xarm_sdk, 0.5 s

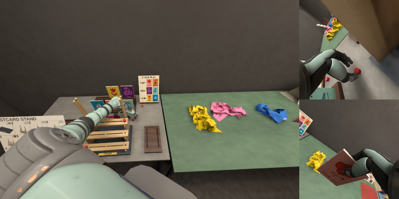R 451 -329 580, 16 5 -99, 95 25 17, 3, tips 13 31 105, 21 46 106, 6 47 106. L 434 401 41, 0 0 -100, -50 86 0, 30, tips 13 -18 104, 20 -61 106, 5 -61 105. Base. Head 28 44. Camera 69 39 746, 63 34 -70, 47 -88 0
right.set_servo_cartesian([451.1, -329.0, 579.6, 170.4, -0.2, 104.9])
right.set_gripper_position(32)
right.move_thumb(13.1, 30.6, 104.8)
right.move_index(20.6, 45.8, 106.0)
right.move_middle(5.9, 46.7, 105.5)
left.set_servo_cartesian([434.2, 400.6, 41.4, 179.8, -0.1, -149.8])
left.set_gripper_position(317)
left.move_thumb(12.8, -18.2, 104.3)
left.move_index(19.8, -60.6, 105.7)
left.move_middle(5.0, -61.0, 105.2)
base.move(0.0, 0.0, 0.0)
head.move(28.0, 44.2)

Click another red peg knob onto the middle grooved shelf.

right.set_servo_cartesian([451.1, -329.1, 579.7, 170.4, -0.2, 104.9])
right.set_gripper_position(0)
right.move_thumb(13.6, 34.9, 103.7)
right.move_index(20.0, 43.5, 105.2)
right.move_middle(5.7, 44.9, 104.8)
left.set_servo_cartesian([434.1, 400.8, 14.5, 179.7, 0.0, -149.8])
left.set_gripper_position(314)
left.move_thumb(13.0, -18.5, 104.3)
left.move_index(19.8, -60.7, 105.7)
left.move_middle(5.0, -61.1, 105.1)
base.move(0.0, 0.1, 0.0)
head.move(27.9, 44.2)
